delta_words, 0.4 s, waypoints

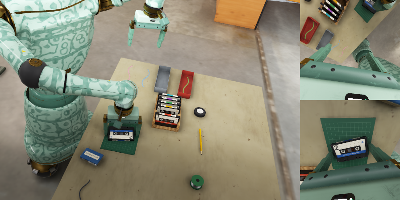R -13 835 714, 0 100 1, -100 0 -6, 110. L 46 572 945, -11 99 -4, -95 -12 -27, 110. Camera 854, 8 67 73, 99 -12 0

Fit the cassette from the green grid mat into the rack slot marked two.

R down 2 tipaway 0 L right 0
